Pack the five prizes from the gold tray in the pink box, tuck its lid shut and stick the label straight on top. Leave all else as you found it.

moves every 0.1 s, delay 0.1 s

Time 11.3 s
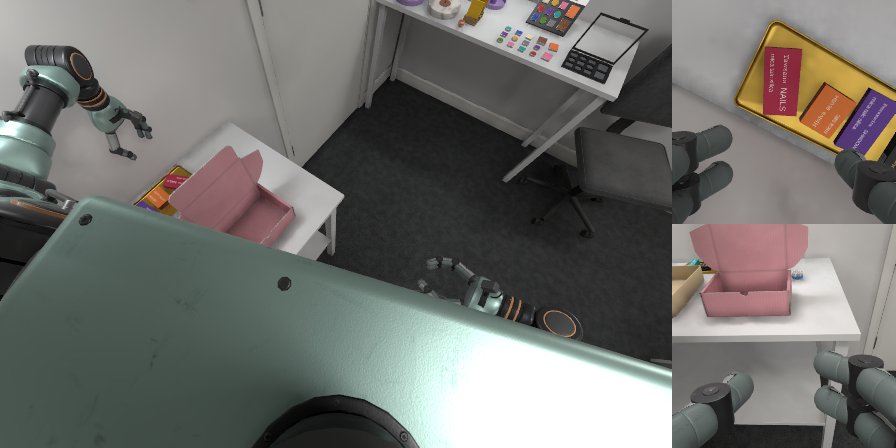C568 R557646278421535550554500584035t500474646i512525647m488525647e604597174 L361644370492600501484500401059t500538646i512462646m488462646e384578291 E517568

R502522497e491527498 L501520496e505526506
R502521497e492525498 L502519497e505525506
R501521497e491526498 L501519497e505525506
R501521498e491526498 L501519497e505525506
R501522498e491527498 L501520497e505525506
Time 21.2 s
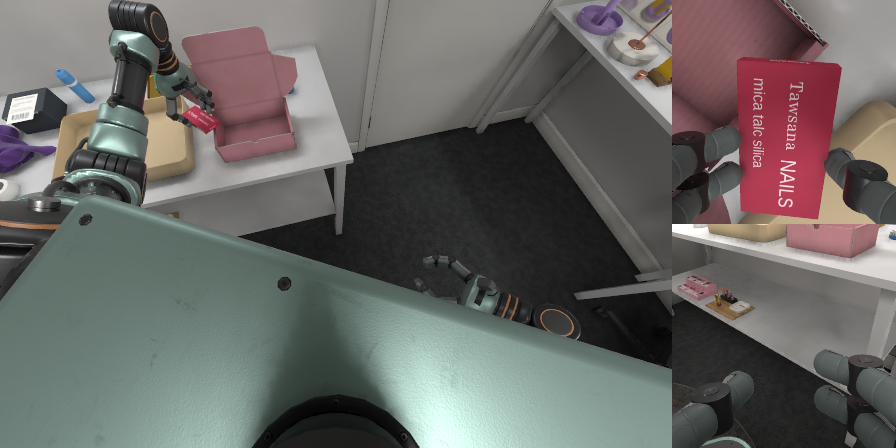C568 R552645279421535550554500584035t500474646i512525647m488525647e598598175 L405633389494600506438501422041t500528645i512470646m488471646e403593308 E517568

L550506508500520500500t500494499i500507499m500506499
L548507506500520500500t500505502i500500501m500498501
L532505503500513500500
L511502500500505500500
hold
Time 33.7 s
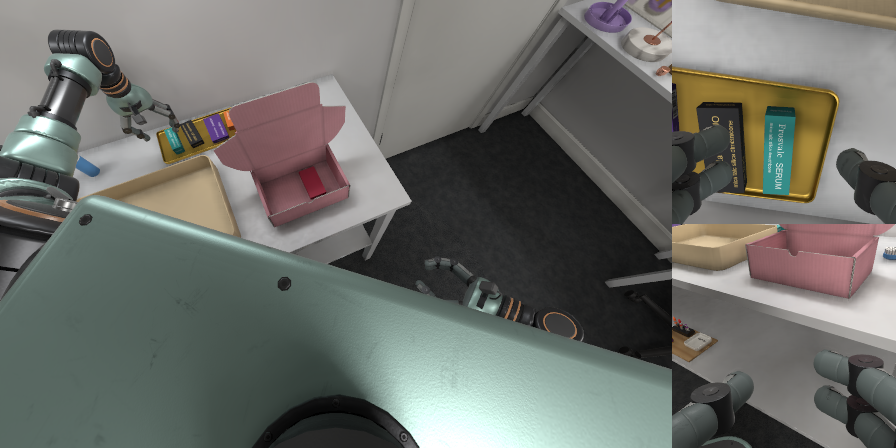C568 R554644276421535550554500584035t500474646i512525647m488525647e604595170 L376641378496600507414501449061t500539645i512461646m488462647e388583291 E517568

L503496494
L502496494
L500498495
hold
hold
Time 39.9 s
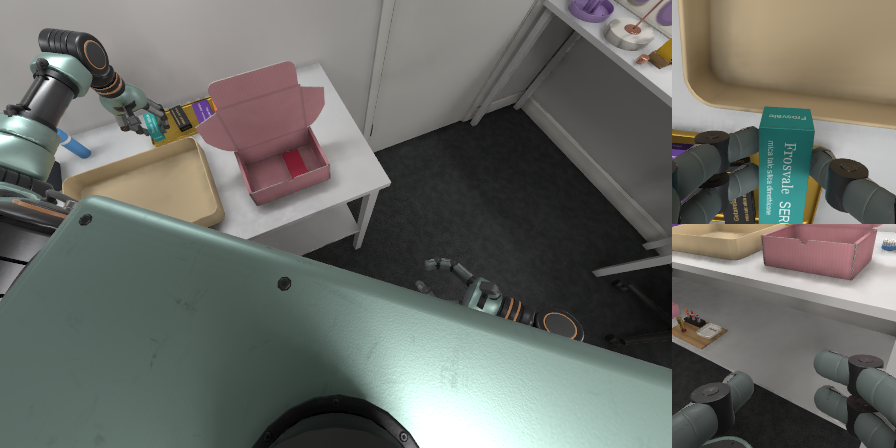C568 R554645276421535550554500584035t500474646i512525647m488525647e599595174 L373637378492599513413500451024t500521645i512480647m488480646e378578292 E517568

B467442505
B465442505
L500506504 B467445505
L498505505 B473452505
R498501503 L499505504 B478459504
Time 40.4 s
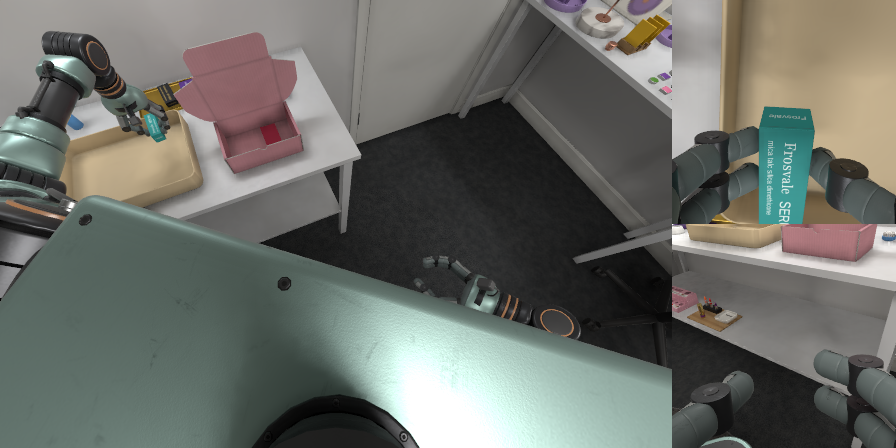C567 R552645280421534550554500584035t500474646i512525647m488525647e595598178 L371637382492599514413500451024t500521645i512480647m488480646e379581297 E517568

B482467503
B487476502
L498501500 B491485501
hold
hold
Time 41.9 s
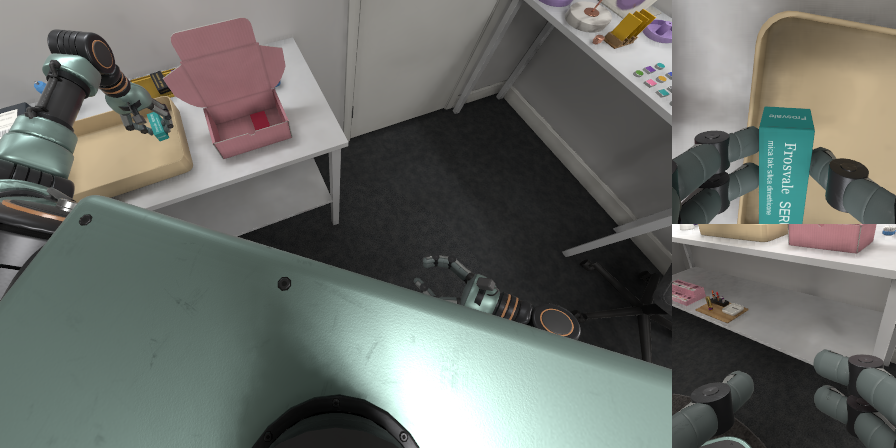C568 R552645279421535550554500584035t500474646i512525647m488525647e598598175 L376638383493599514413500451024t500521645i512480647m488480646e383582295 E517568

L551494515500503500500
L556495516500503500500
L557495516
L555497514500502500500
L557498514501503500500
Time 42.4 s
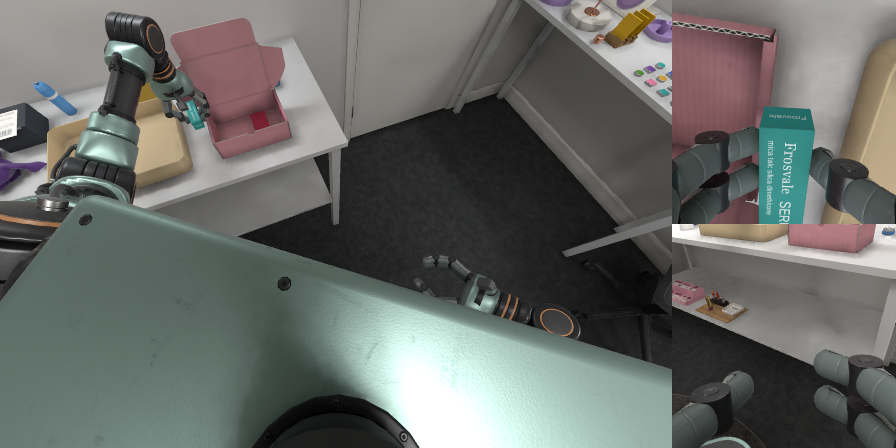C568 R552645279421535550554500584035t500474646i512525647m488525647e598598175 L402635391493599514411500454024t500521645i512480647m488480646e399594304 E517568

L556501514501504500500
L555503513500503500500
L556506512500503500500
L553507511500504500500
L541508508
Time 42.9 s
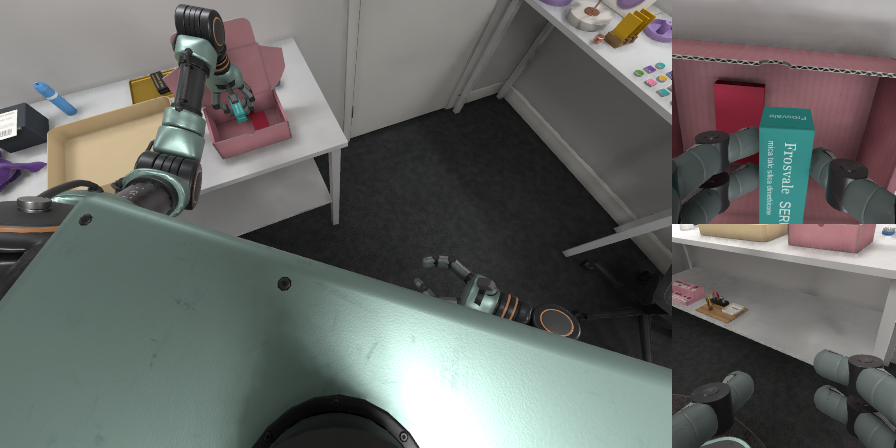C568 R552645279421535550554500584035t500474646i512525647m488525647e598598175 L432636398494599514408500460024t500521645i512480647m488480646e423601313 E517568

L530507505501502500500
L516505502
hold
L499500499500500499500
hold
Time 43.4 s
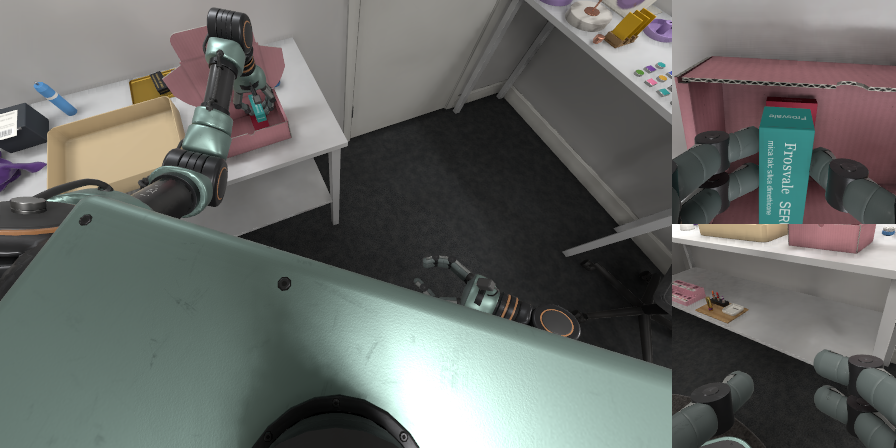C568 R552645279421535550554500584035t500474646i512525647m488525647e598598175 L443639400494599515407500462024t500521645i512480647m488480646e434602316 E517568

hold
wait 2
L499501500
hold
L499501500
hold
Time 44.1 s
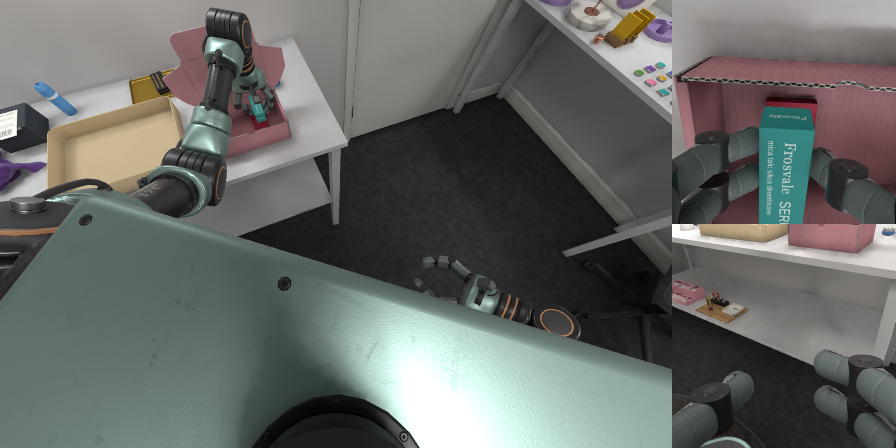C568 R552645279421535550554500584035t500474646i512525647m488525647e598598175 L443639400495599515407500462024t500521645i512480647m488480646e434602316 E517568

hold
hold
L496505508
L492512516
L492520517
L494525513
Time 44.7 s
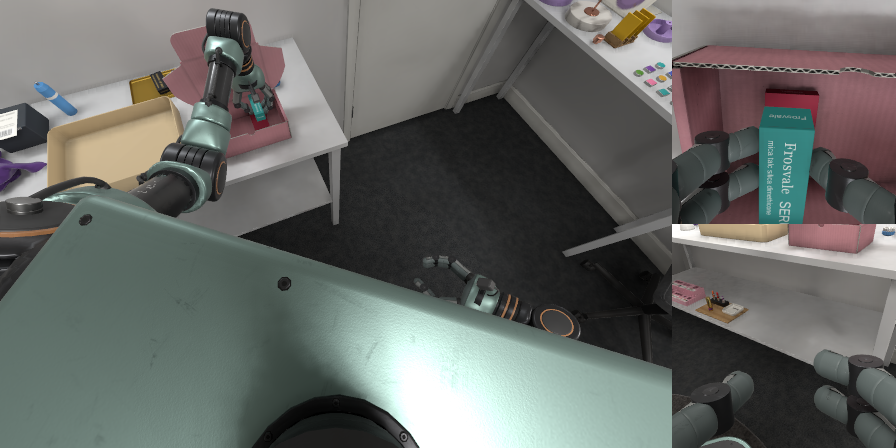C568 R552645279421535550554500584035t500474646i512525647m488525647e598598175 L441640403495599515407501462024t500521645i512480647m488480646e434599318 E517568

L497528506
L499528501
L500522499
L500515499
L500512499500500501500
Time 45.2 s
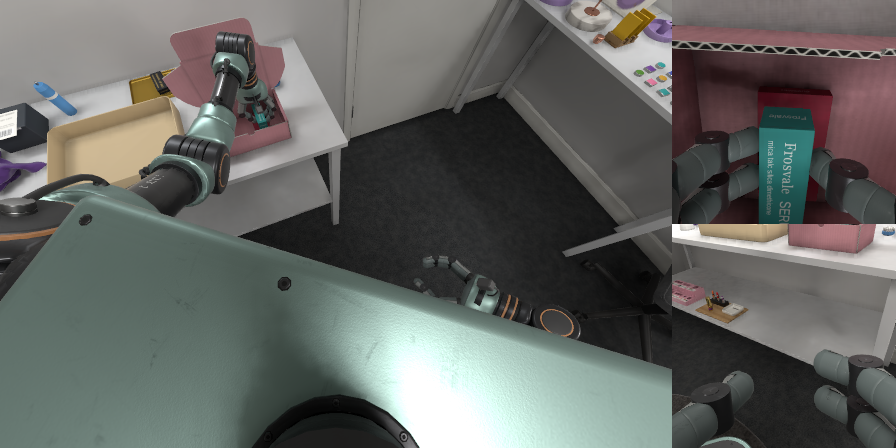C568 R552645279421535550554500584035t500474646i512525647m488525647e598598175 L440654408495599514407501462024t500521645i512480647m488480646e437597320 E517568

L499510499
L500506499
hold
Lt500492498i500508497m500505499
hold
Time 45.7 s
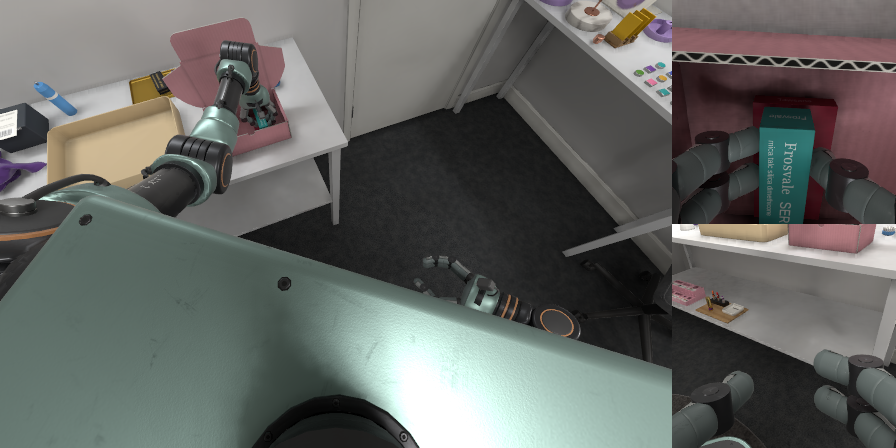C568 R552645279421535550554500584035t500474646i512525647m488525647e598598175 L439658408494599514407500462024t500521645i512480647m488480646e437597320 E517568

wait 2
Lt500496499i500503499m500503500
Lt500500499i500500501m500499500
Lt500501500i500499500m500498500
Lt500503500i500497500m500497500
Lt500504500i500496500m500496500
Li500496500m500496500
Li500496500
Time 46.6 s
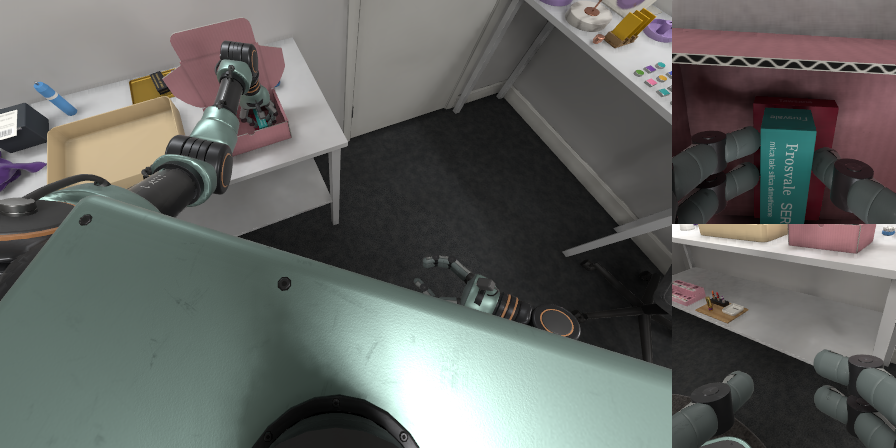C568 R552645279421535550554500584035t500474646i512525647m488525647e598598175 L440658407494599514407500462030t500525645i512478647m488477646e437598320 E517568

Lt500501500m500498500
L499493500
L499480500500501499500m500499500
L498465499
L495454497500499500500t500501500
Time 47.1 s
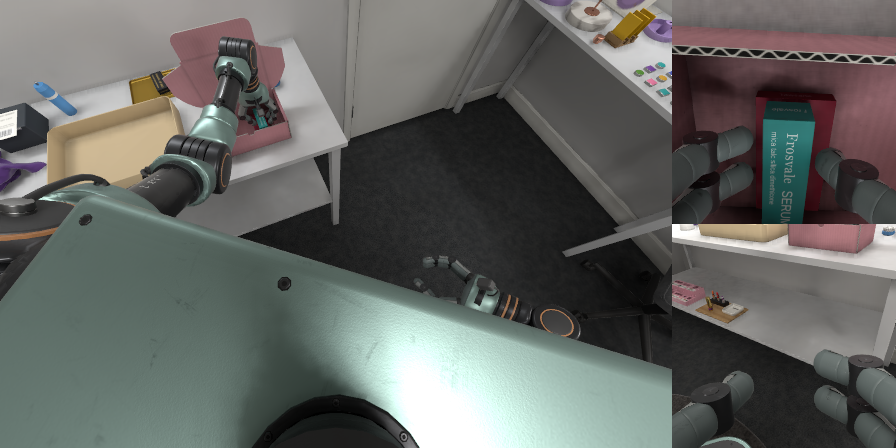C568 R552645279421535550554500584035t500474646i512525647m488525647e597598175 L440655408495599514407500463035t500527645i512474647m488474646e437597320 E517568

L484456492500497500500
L468471484500495500500
L454485478500494500500
L449493476500493499500
L447497476500493500500
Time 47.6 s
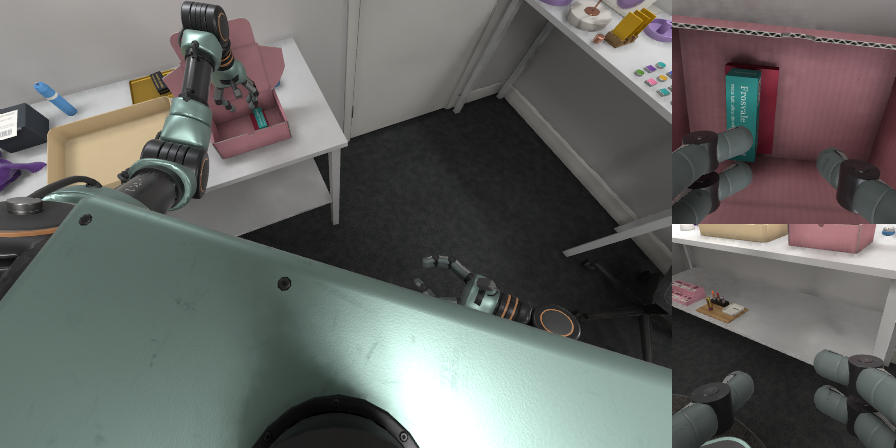C568 R552645279421535550553500584035t500474646i512525647m488525647e597598175 L427637402494599515409500458037t500528645i512474647m488474647e424598316 E517568

L447499476499493500500
L448501477499493500500
L447502478500493500500
L447504478500494500500
L447504478500494500500
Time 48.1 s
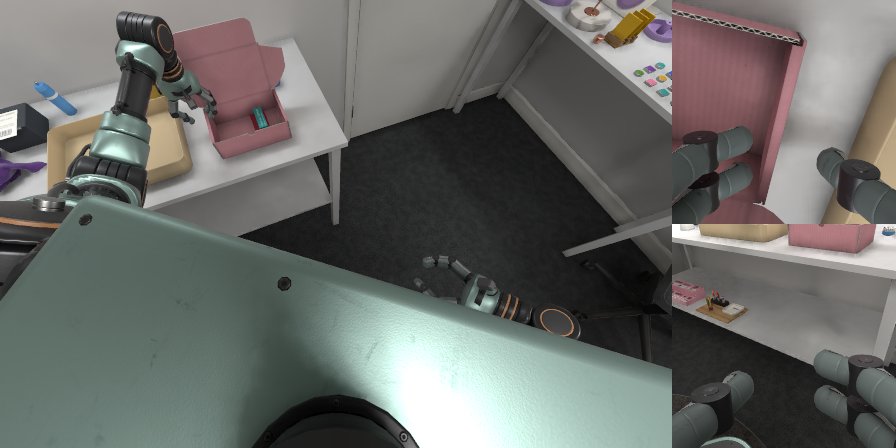C568 R552645279421535550553500584035t500474646i512525647m488525647e598598175 L403636391492599513415500447037t500528645i512474647m488474647e400594305 E517568

L449506479500494500500
L449507480500494500500
L456506483500495500500
L465505486500496500500
L478504491500497500500
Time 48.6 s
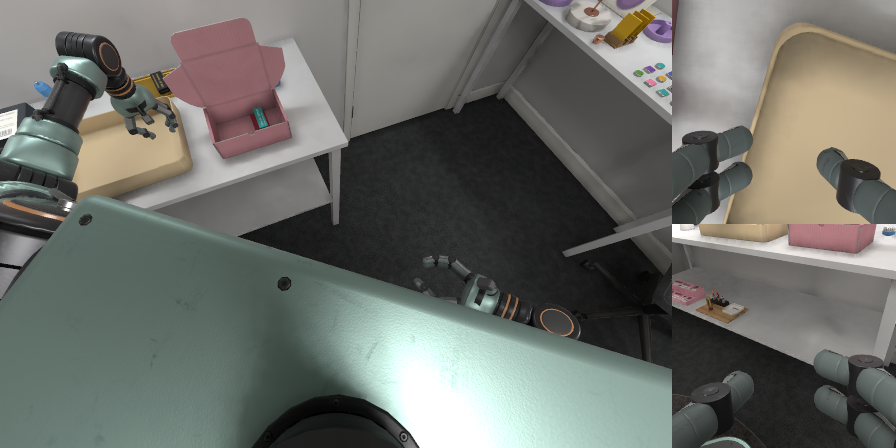C568 R552645279421535550554500584035t500474646i512525647m488525647e598598175 L373639380491599512422500438037t500528645i512474647m488474647e383583294 E517568

L490502495
hold
hold
hold
hold
hold
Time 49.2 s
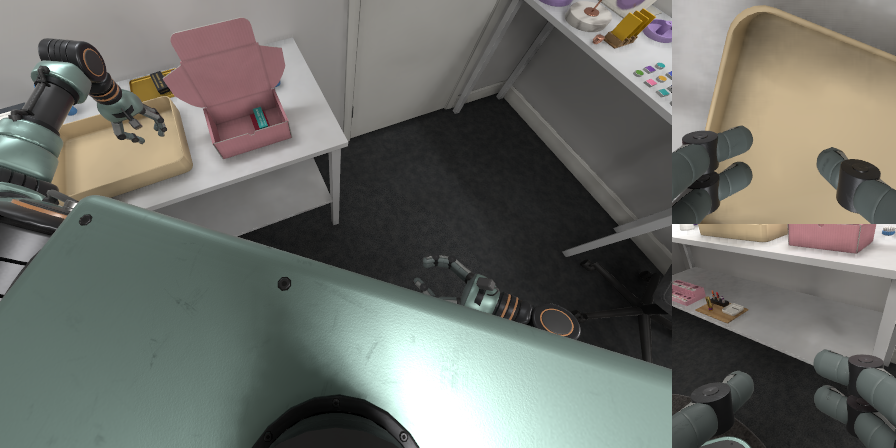C568 R552645279421535550554500584035t500474646i512525647m488525647e598598175 L367640378491599512423500436037t500528645i512474647m488474647e380580292 E517568

L501500499
hold
L501500499
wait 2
B501502499
B504509497
B509520494
B515531491
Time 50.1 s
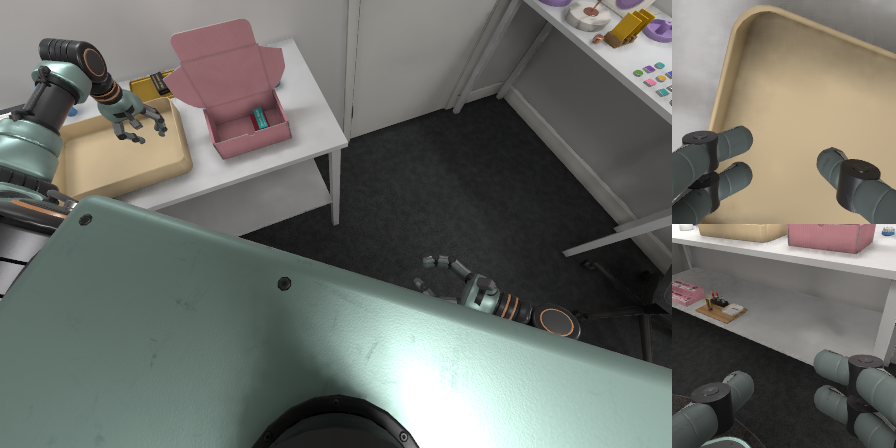C567 R552645280421535550554500584035t500474646i512525647m488525647e597598176 L367639378490599512423500436037t500528645i512474647m488474647e379580293 E517568

B520540488
B523548485
B526554483
B528559482
B529561482
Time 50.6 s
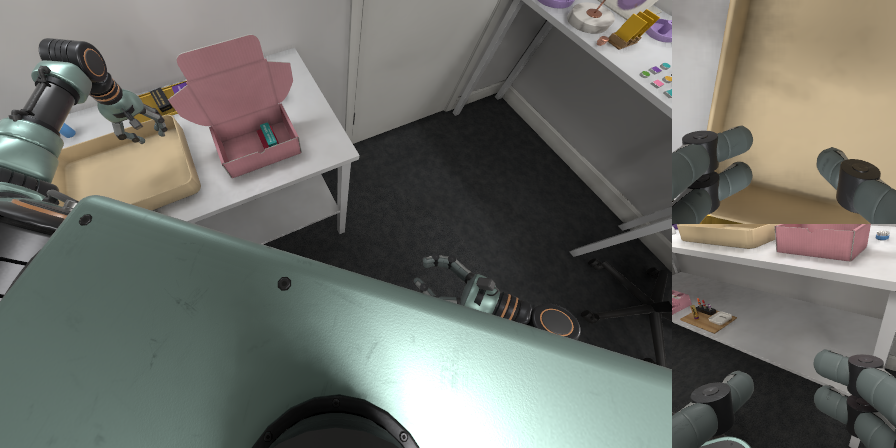C567 R552645279421535550554500584035t500474646i512525647m488525647e595598177 L367640378490599512423500436037t500528645i512474647m488474647e378580295 E517568

B530562481
B529560481
B528556483
B525550485
B521543487
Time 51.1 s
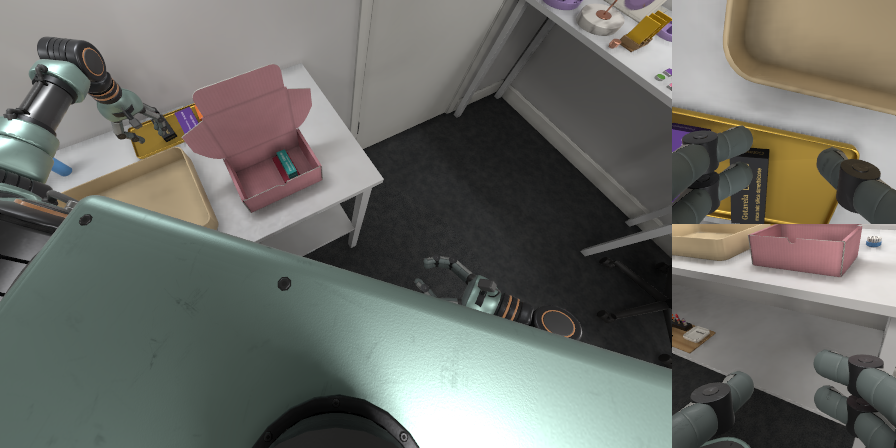C568 R554644277421536550554500584035t500474646i512525647m488525647e602596170 L370641376491599511424500436037t500528645i512474647m488474647e381577286 E517568

B517536488
B512526492
L499500496 B508517495
hold
L502496493
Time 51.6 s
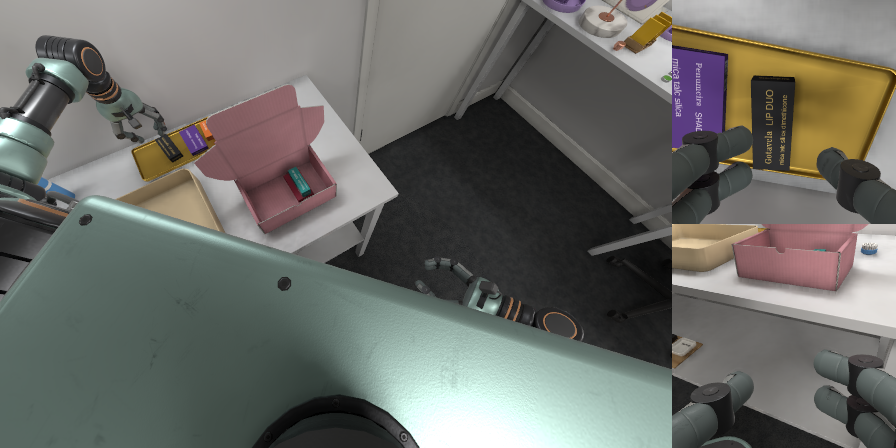C568 R554644276421535550554500584035t500474646i512525647m488525647e602595170 L370640375491599511423500436037t500528645i512474647m488474647e380576286 E517568

L502495493
hold
R500500499 L497501497
hold
hold
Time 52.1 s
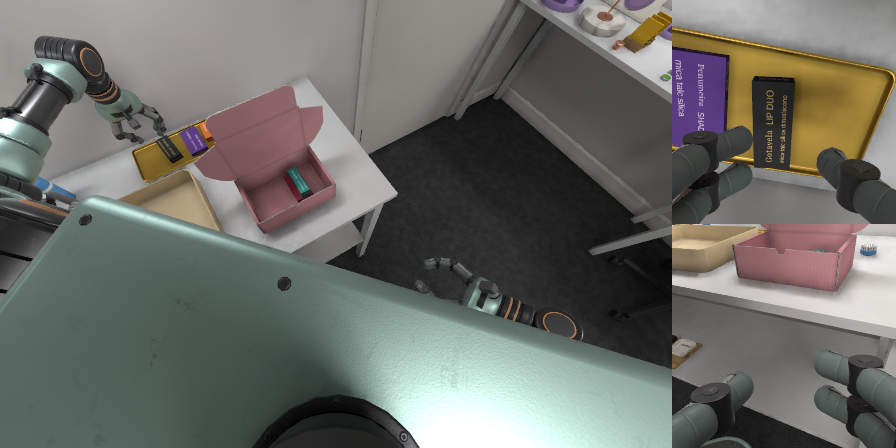C568 R553644277421535550554500584035t500474646i512525647m488525647e601596172 L369639375491599512423500436037t500528645i512474647m488474647e378576287 E517568

hold
hold
hold
L500502497t500501500i500498500m500498500
L501514501t500506500i500493500m500493500
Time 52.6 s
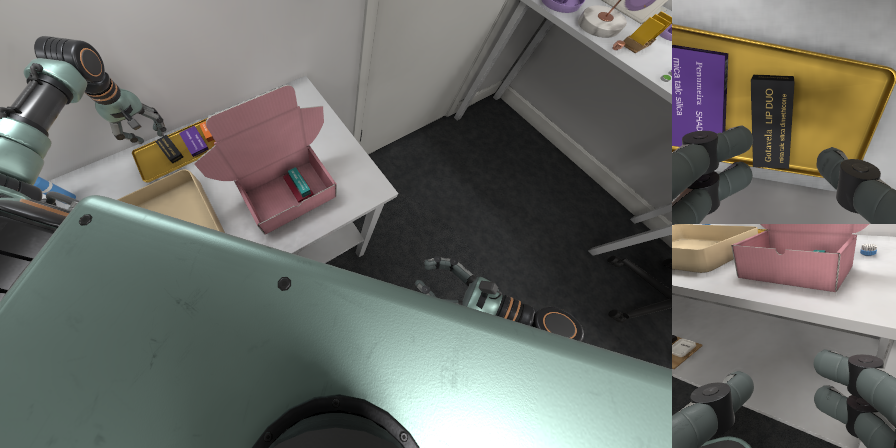C568 R553644277421535550554500584035t500474646i512525647m488525647e601596172 L369639375491599512423500436037t500528645i512474647m488474647e379576287 E517568

L502526505
L504534506501499501500
L503533505
L502529501
L501522498
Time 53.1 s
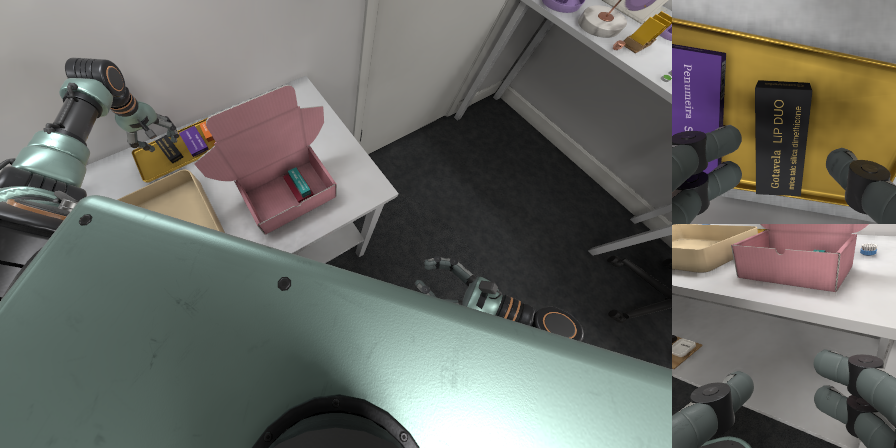C568 R553644277421535550554500584035t500474646i512525647m488525647e601596171 L370653379490599512424500435049t500533645i512467647m488467647e387587291 E517568

L500520497
L500517497
L501510497
hold
L500500497
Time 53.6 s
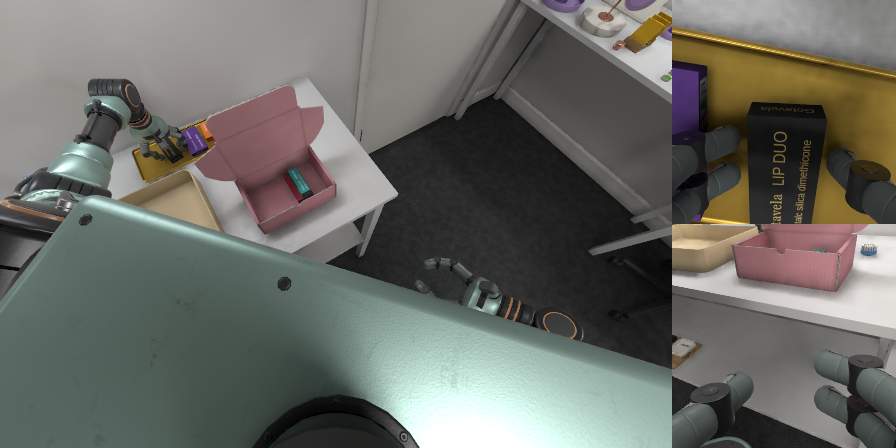C568 R553644277421535550554500584035t500474646i512525647m488525647e601596171 L370663379490599512424500435049t500534645i512467646m488467647e392592293 E517568

hold
hold
Lt500496500i500504500m500504500
Lt500492500i500507500m500507500
Lt500497500i500503500m500503500
Lt500494499i500506499m500505499
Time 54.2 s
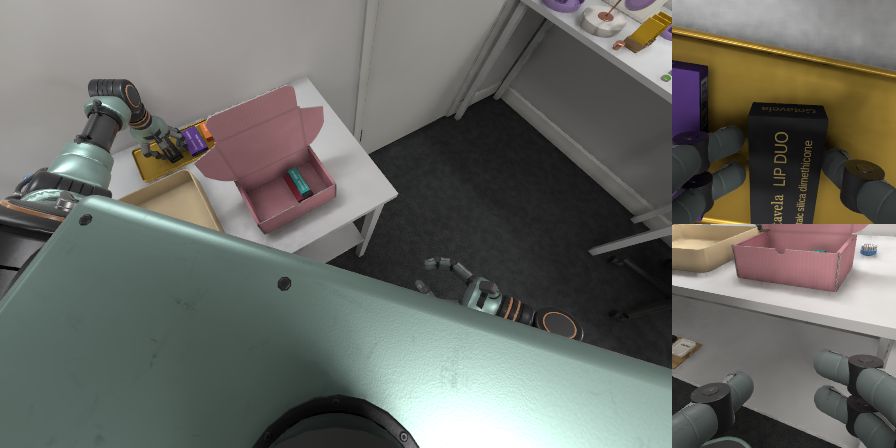C568 R553644277421535550554500584035t500474646i512525647m488525647e601596172 L370663379490599512424501435041t500529645i512470646m488471647e392592293 E517568

Lt500492498i500508499m500507499
hold
L501497497t500493498i500507499m500507499
L500485497t500492498
L500471498t500493499i500505499m500505499
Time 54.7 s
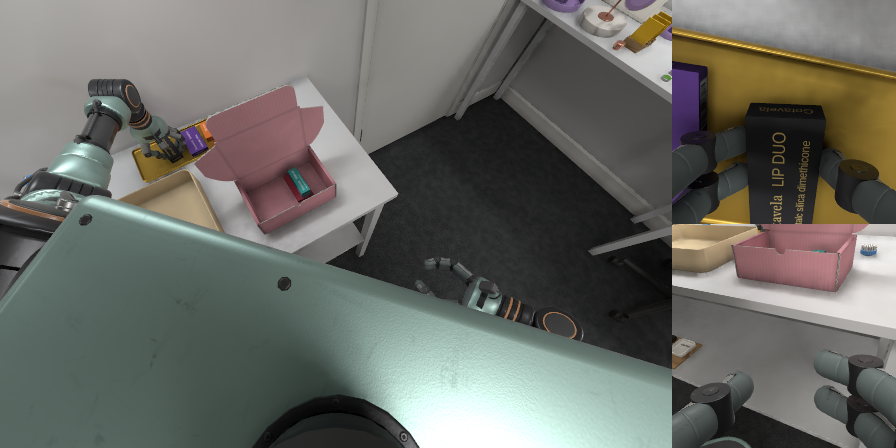C568 R553644277421535550554500584035t500474646i512525647m488525647e601596172 L370662379490599512424500435036t500527645i512473646m488474646e391592292 E517568

L499456498t500495499i500504499m500504499
L500449496
L499454495t500494498
L498465495t500493498i500505499m500505499
L499483496t500492498i500506499m500506499
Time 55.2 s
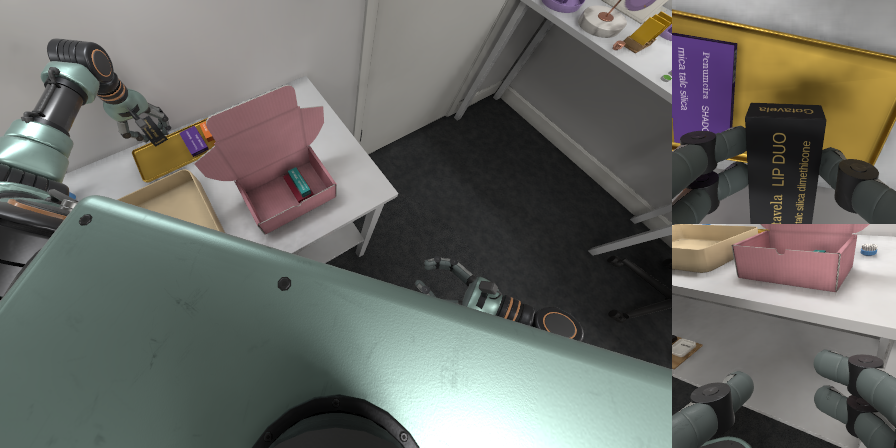C568 R553644277421535550554500584035t500474646i512525647m488525647e601596172 L370641379490599512424500435036t500527645i512473646m488474647e383581290 E517568

L499493497
L500499497t500493498i500505499
Lt500495499i500504499m500504499
hold
hold
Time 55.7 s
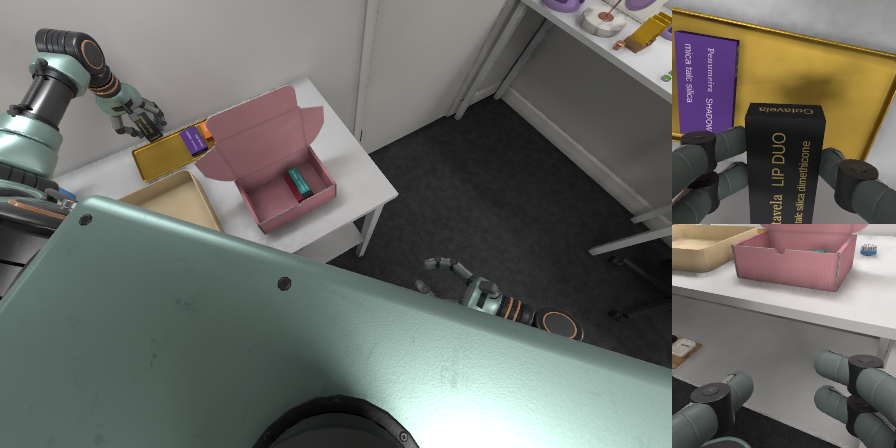C568 R553644277421535550554500584035t500474646i512525647m488525647e601596172 L369638379490599512424500435036t500527645i512473646m488474647e382579290 E517568

hold
L500498496
hold
hold
hold
B499498501
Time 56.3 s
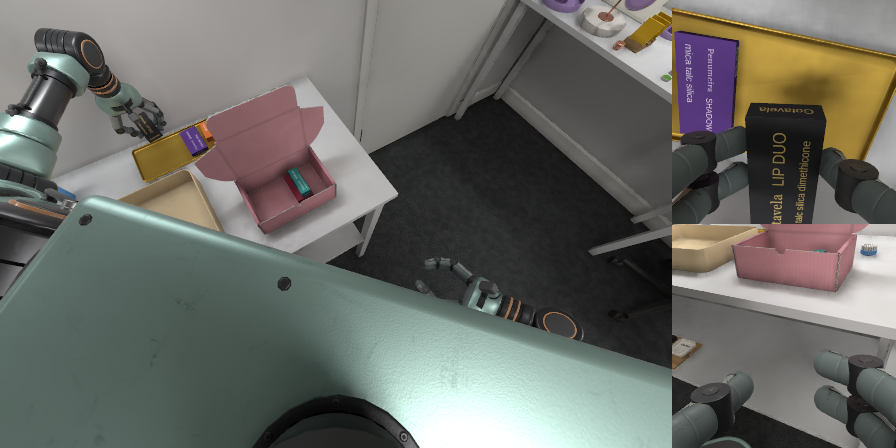C568 R553644277421535550554500584035t500474646i512525647m488525647e601596172 L369638379490599512424500435036t500527645i512473646m488474647e381578290 E517568

B494491502
L501499496 B487481504
B480471506
B475463508
L501496493 B470455510
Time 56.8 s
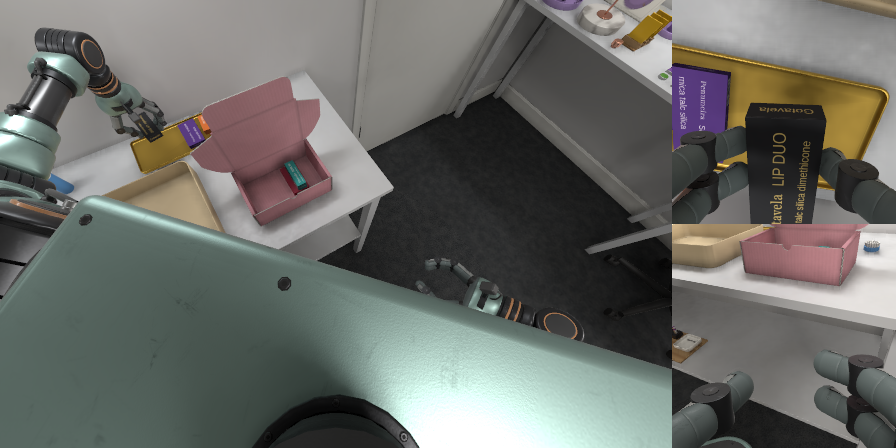C568 R554644276421535550554500584035t500474646i512525647m488525647e601595172 L370638378490599512424500435036t500527645i512473646m488474647e381578291 E517568

B467450511
R502500498 B465446511
B463444512
B462443513
L500502500 B462445512
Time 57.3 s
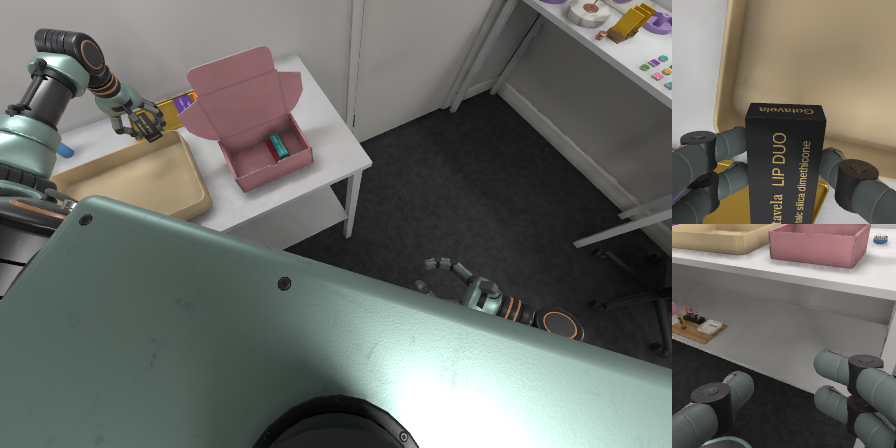C568 R553644277421535550554500584035t500474646i512525647m488525647e601596173 L369637379490599512424500435036t500527645i512473646m488474647e381579291 E517568

L499505504 B467450511
R497502506 L498508507 B471456510
R499502503 B477465508
B481472506
B488481504
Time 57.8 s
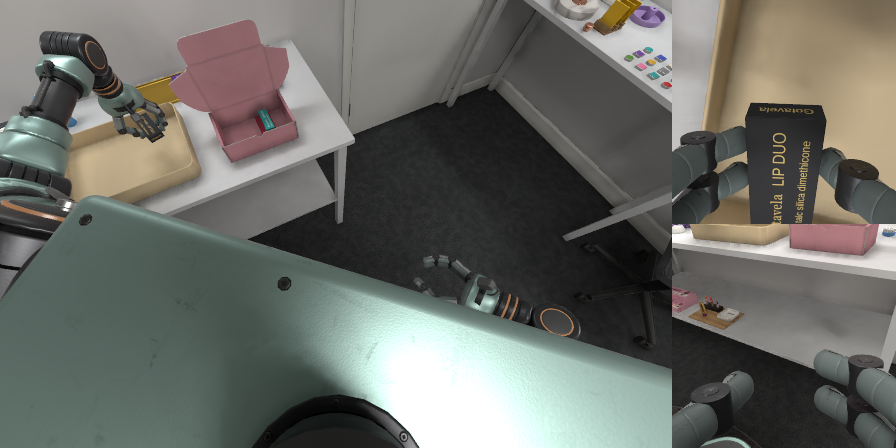C567 R552645280421535550554500584035t500474646i512525647m488525647e596598177 L368638381490599513424500435036t500527645i512473646m488474647e381582297 E517568

B494491502
hold
hold
hold
hold
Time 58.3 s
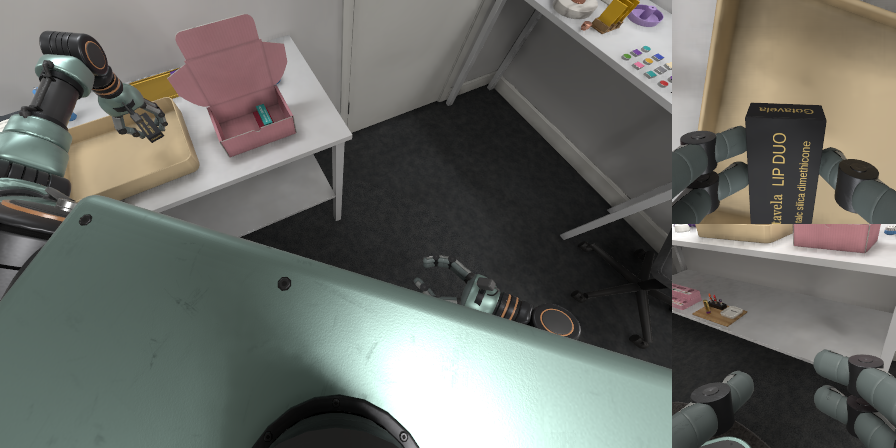C568 R552645279421535550554500584035t500474646i512525647m488525647e598598175 L368638381490599512424500435036t500527645i512473646m488474647e383582295 E517568

hold
hold
hold
hold
hold
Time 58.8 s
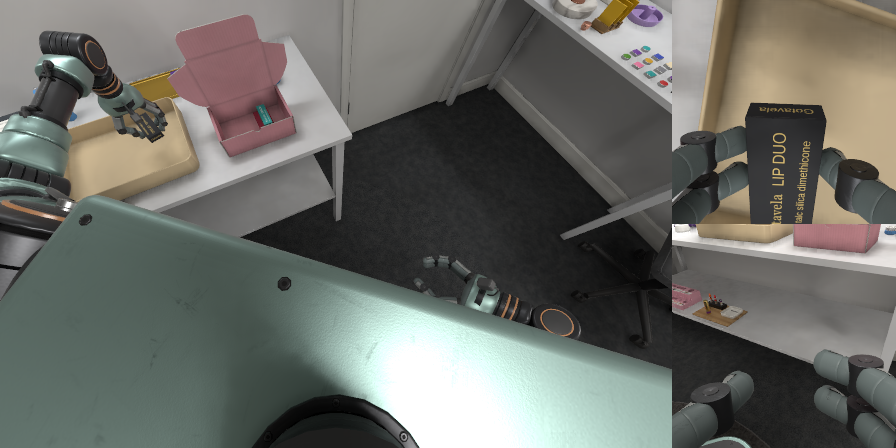C567 R552645279421535550554500584035t500474646i512525647m488525647e598598175 L368638381490599512424500435036t500527645i512473646m488474647e382581295 E517568

hold
L512497501500501500500
L524495504500503500500
L536493507500505500500
L543493507500506500500
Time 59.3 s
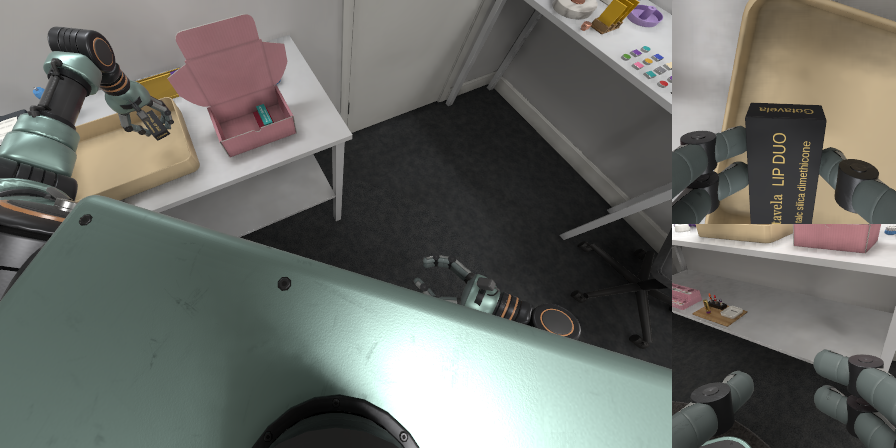C568 R552645279421535550554500584035t500474646i512525647m488525647e598598175 L373637382490599513423500436036t500527645i512473646m488474647e384583296 E517568

L548494507500506500500
L550496507500506500500
L549498509500506500500
L548501510500506500500
L548503511500507500500
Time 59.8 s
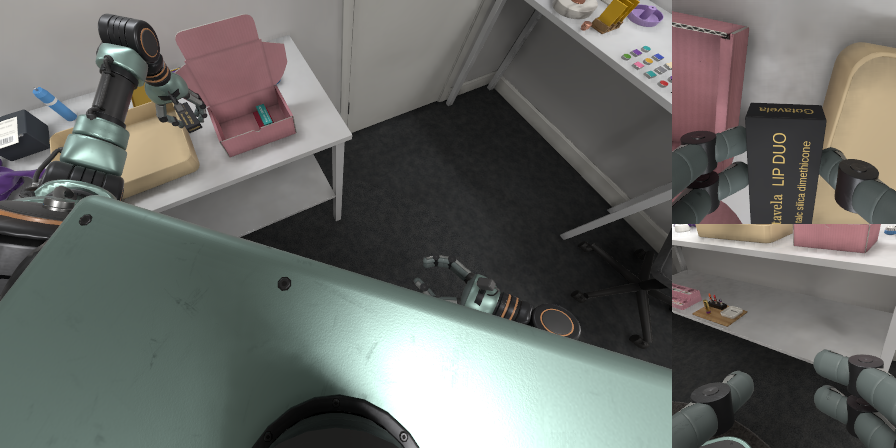C568 R552645279421535550554500584035t500474646i512525647m488525647e598598175 L397634387491599513416500445036t500527645i512473646m488474647e395592301 E517568

L548505511500506500500
L546506512501506500500
L542508511500505500500
L533507509500504500500
L525506507500503499500
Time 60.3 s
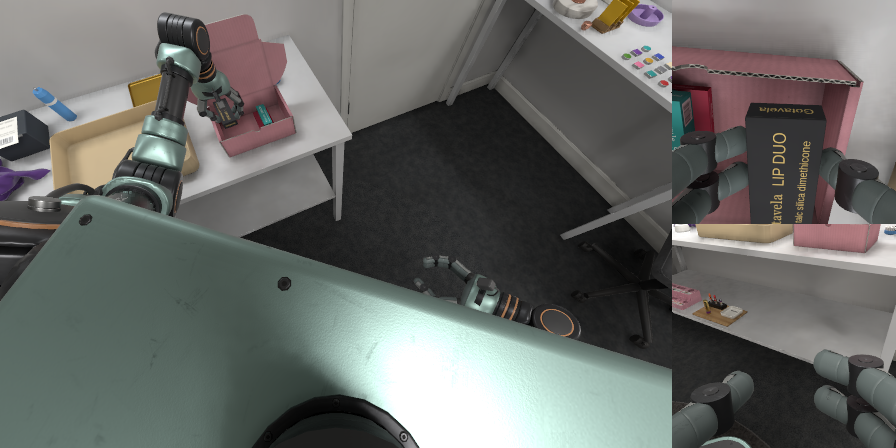C568 R552645279421535550554500584035t500474646i512525647m488525647e598598175 L423637393493599514411500455036t500527645i512473646m488474647e414601309 E517568

L512503503501502500500
L503501500501501500500
hold
hold
hold
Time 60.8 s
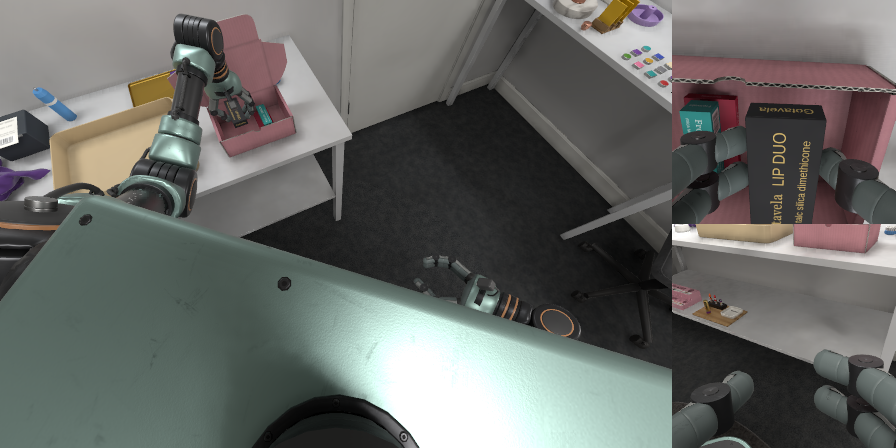C568 R552645279421535550554500584035t500474646i512525647m488525647e598598175 L428638395493599515409500458036t500527645i512473646m488474647e420603310 E517568

hold
L500501500
L499501500
hold
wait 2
L495507509
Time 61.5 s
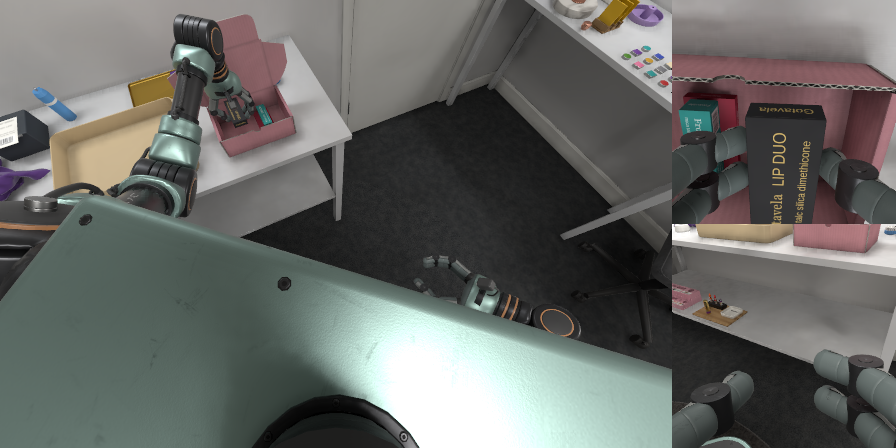C568 R552645279421535550554500584035t500474646i512525647m488525647e598598175 L428639395493599515409500458036t500527645i512473646m488474647e420602310 E517568

L491515518
L491524519
L494531512500499500500t500493498m500505498
L497536505i500505499m500506498
L499535501t500492498i500506499m500507498
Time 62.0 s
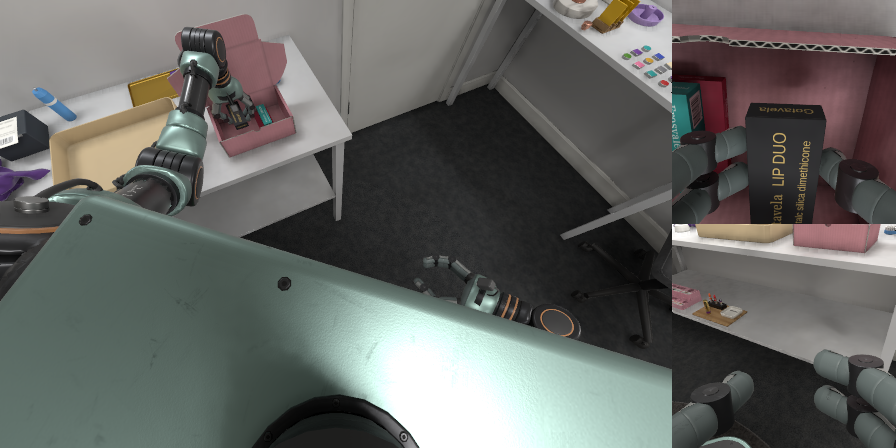C568 R552645279421535550554500584035t500474646i512525647m488525647e598598175 L424650402493599514410500457036t500527645i512473646m488474646e424600314 E517568

L500529499
L500522499
L500515499t500493498i500505499m500505499
L500512499t500495499i500504500m500504499
L500507499
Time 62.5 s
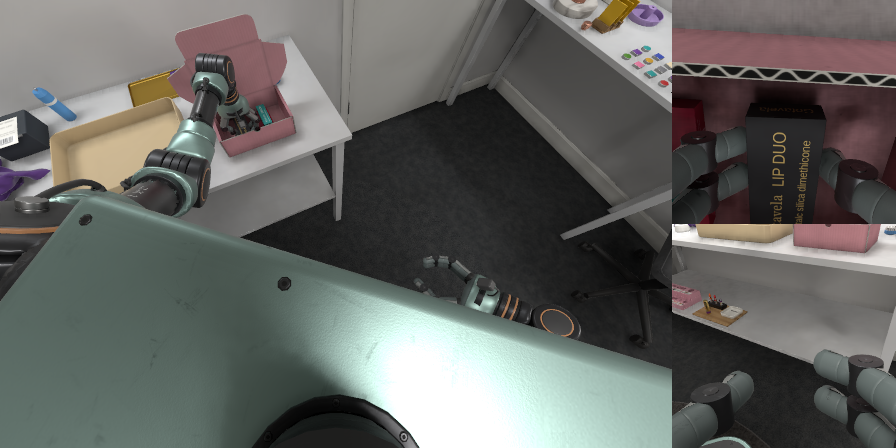C568 R552645279421535550554500584035t500474646i512525647m488525647e598598175 L424662402493599514410500457036t500527645i512474646m488474646e427601314 E517568

Li500504499
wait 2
Lt500497500i500502500m500502500
Lt500501500i500500501m500501500
Lt500501500i500498500m500498500
Lt500503500i500497500m500497500
Lt500503500i500495500m500496500
Lt500504500m500496500
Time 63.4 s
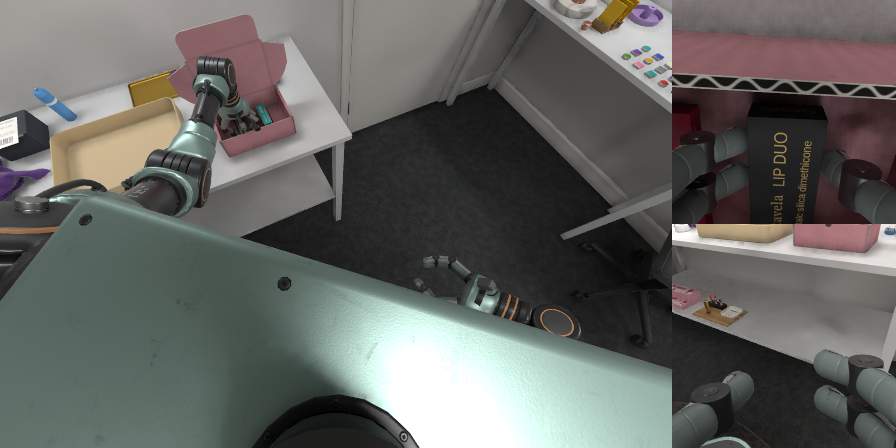C568 R552645279421535550554500584035t500474646i512525647m488525647e598598175 L424663402493599515410500457039t500529646i512473646m488472646e427601315 E517568

Li500494501
Li500494501
hold
Li500495501
L500494500i500495501
L499482500500501500500
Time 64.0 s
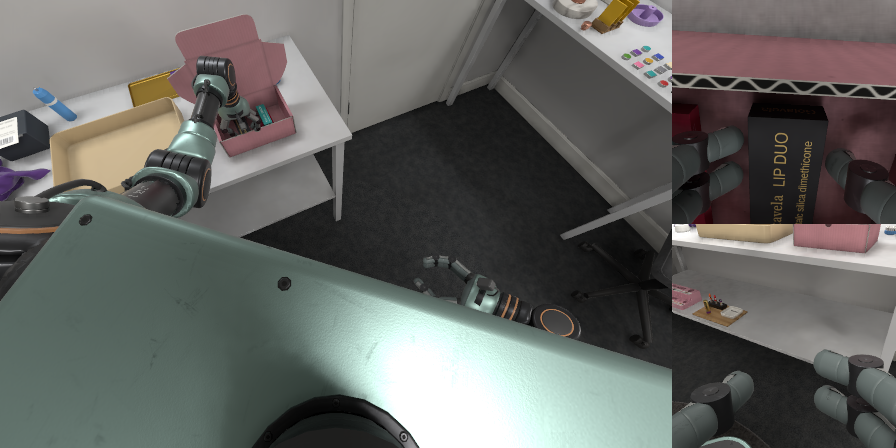C568 R552645279421535550554500584035t500474646i512525647m488525647e598598175 L424663402493599514410500457047t500533646i512468647m488468646e427601315 E517568

L499467499i500499500
L500456499i500502499
L493451496500499500500m500499500
L483454491500497500500
L470467485499496500500i500501500
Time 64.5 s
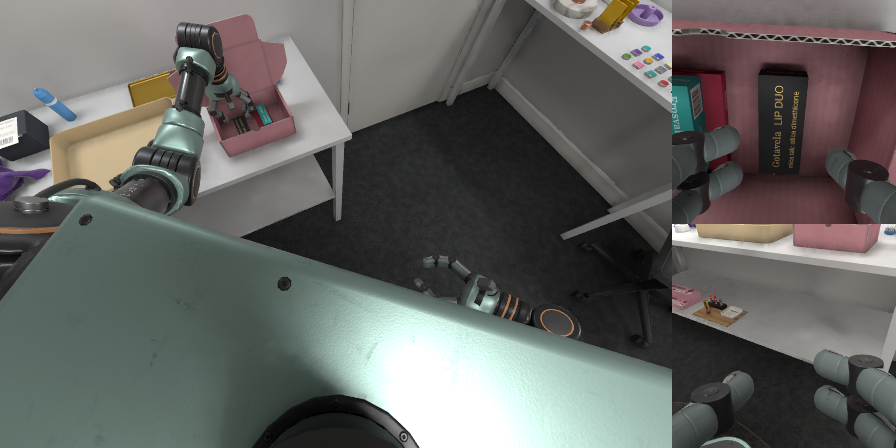C568 R552645279421535550554500584035t500474646i512525647m488525647e598598175 L422643402493599515410500457048t500533646i512467646m488468646e423599315 E517568

L459483480499494500500
L452492477500493500500
L450495476500492500500
L451497477500492500500
L451499479500492500500
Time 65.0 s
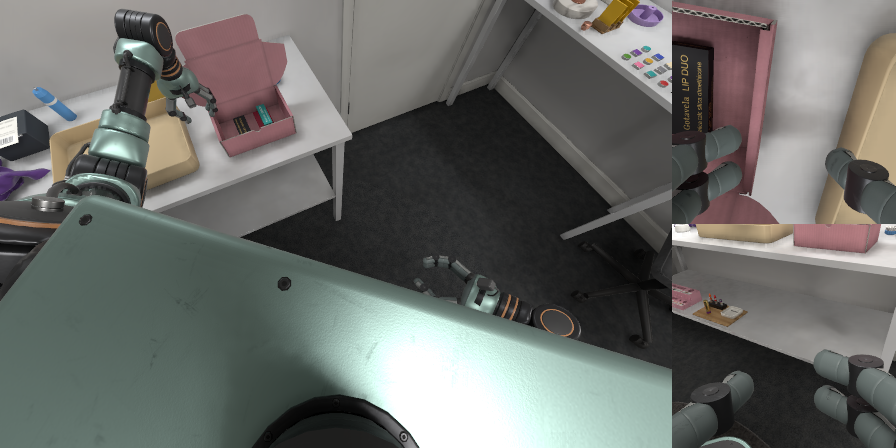C568 R552645279421535550553500584035t500474646i512525647m488525647e598598175 L400635391491599514416500446048t500533646i512468646m488468646e403595306 E517568

L449500479500491500500
L448503479500491500500
L449506480500491500500
L452508483500491499500
L458508486500491500500
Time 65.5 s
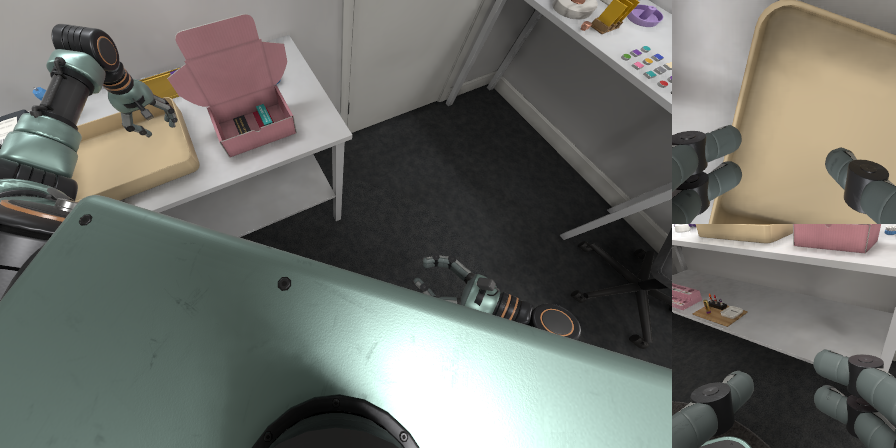C568 R552645279421535550553500584035t500474646i512525647m488525647e598598175 L373636381489599512426500433048t500533646i512468646m488468646e384583295 E517568

L467508490500493500500
L479506493500496500500
hold
L499501498
hold
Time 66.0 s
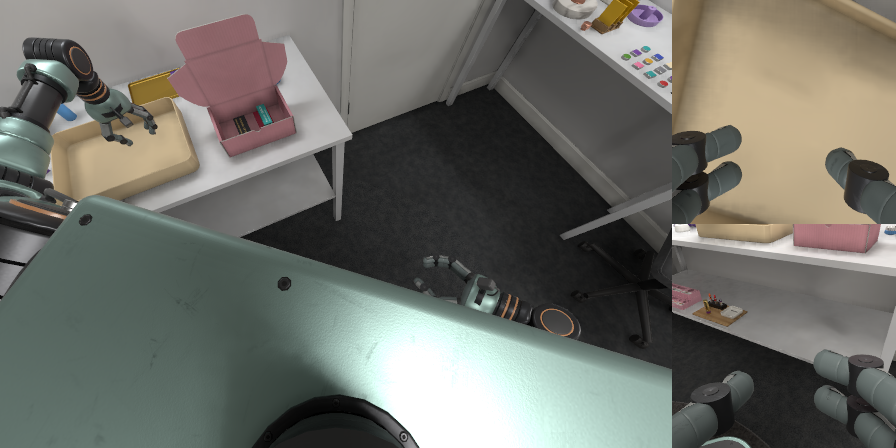C568 R552645279421535550554500584035t500474646i512525647m488525647e598598175 L360639377489599511432500427048t500533646i512468646m488468646e379578292 E517568

hold
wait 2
B501505496
B503515490
B505527482
B507537475
